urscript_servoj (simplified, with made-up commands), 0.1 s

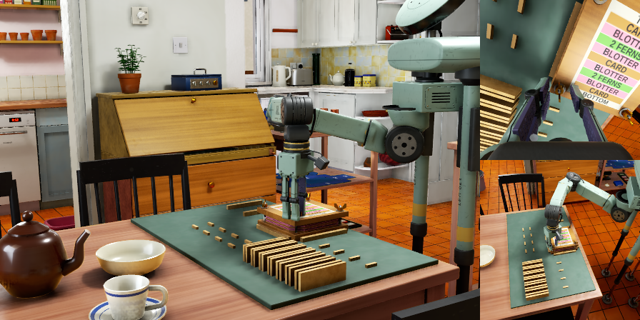R joints 25 103 -81 110 -74 94 -47, 611 240 837, 0 0 -100, -72 -70 0, 36. Torso joints 542. Base. Camera 946 1600 1199, -14 -98 -16, -99 15 -2
servoj([0.4374, 1.8052, -1.4088, 1.9271, -1.2986, 1.6375, -0.8243])
rq_move(178)
set_torso([0.542])
set_base([0.000, 0.000, 0.0000])

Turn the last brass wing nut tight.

servoj([0.4428, 1.7986, -1.4037, 1.9298, -1.3027, 1.6369, -0.8673])
rq_move(173)
set_base([0.000, 0.000, 0.0002])
